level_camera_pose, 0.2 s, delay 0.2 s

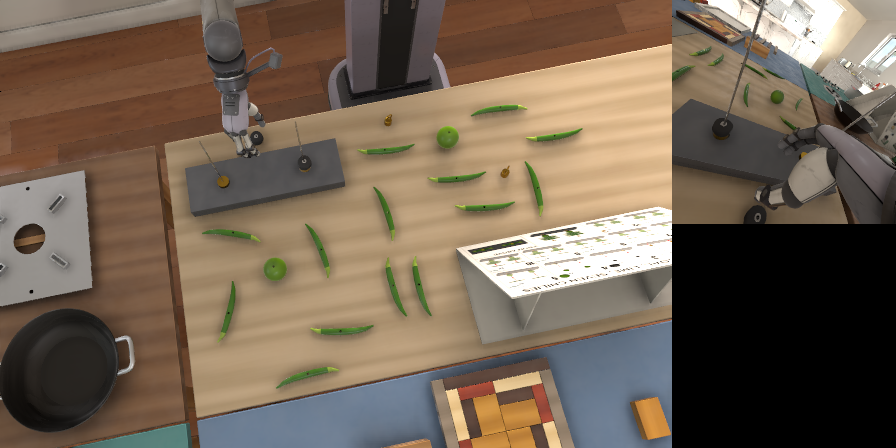R -193 1022 513, 27 96 -7, -22 0 -98, 53, tips 12 6 105, 20 73 106, 6 72 105, -8 34 55. Base. Camera 1109, -3 95 31, 100 3 0
R452756378527596493478500402053t500500500i500500500m500500500r500500500 B500500500

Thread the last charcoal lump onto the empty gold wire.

R443764390524596487453500412054
